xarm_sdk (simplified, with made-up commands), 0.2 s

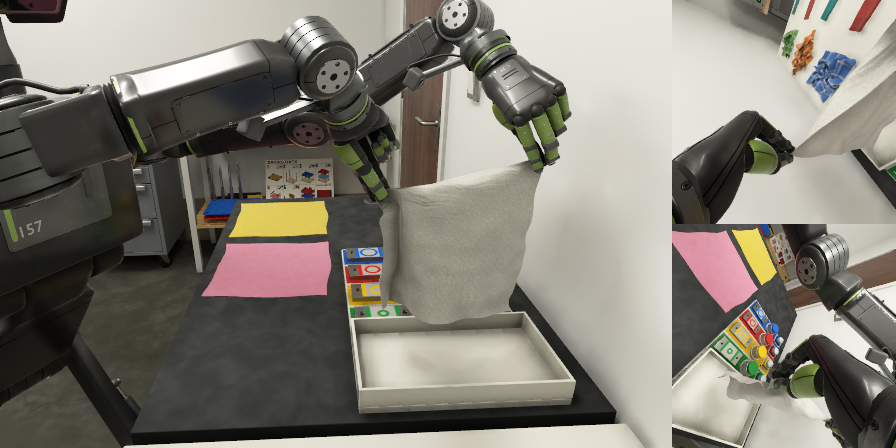R 536 202 284, 40 25 -88, -54 84 0, 0, tips 14 39 126, 25 49 125, 7 52 127, -10 41 60, -21 41 54. L 721 321 322, 44 29 -85, -54 84 1, 0, tips 14 -42 125, 24 -49 125, 5 -47 126, -10 -43 56, -22 -42 51. Base. Camera 804 -361 494, -48 79 -38, 86 51 -2
right.set_servo_cartesian([536.1, 202.1, 284.4, -179.8, 28.1, -147.1])
right.set_gripper_position(0)
right.move_thumb(14.1, 38.5, 125.8)
right.move_index(24.5, 49.5, 125.4)
right.move_middle(7.2, 52.3, 126.8)
right.move_ring(-10.2, 41.3, 59.7)
right.move_little(-21.2, 40.6, 54.2)
left.set_servo_cartesian([721.4, 320.6, 321.9, 179.6, 31.6, -147.5])
left.set_gripper_position(0)
left.move_thumb(14.5, -41.9, 124.7)
left.move_index(24.0, -49.0, 125.3)
left.move_middle(5.4, -47.4, 125.6)
left.move_ring(-9.9, -42.6, 55.8)
left.move_little(-22.1, -42.0, 51.0)
base.move(0.0, 0.0, 0.0)

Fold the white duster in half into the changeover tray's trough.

right.set_servo_cartesian([534.7, 202.8, 281.3, -180.0, 27.8, -147.2])
right.set_gripper_position(1)
right.move_thumb(14.9, 48.8, 122.7)
right.move_index(22.6, 44.3, 123.3)
right.move_middle(6.5, 47.2, 124.4)
right.move_ring(-10.4, 41.6, 59.1)
right.move_little(-20.8, 40.7, 54.3)
left.set_servo_cartesian([720.5, 322.7, 320.1, 179.6, 31.6, -147.5])
left.set_gripper_position(3)
left.move_thumb(15.6, -53.8, 120.5)
left.move_index(22.4, -42.9, 122.6)
left.move_middle(5.2, -41.5, 122.3)
left.move_ring(-10.0, -42.7, 55.7)
left.move_little(-21.7, -42.0, 51.2)
base.move(-0.2, -0.2, 0.0)
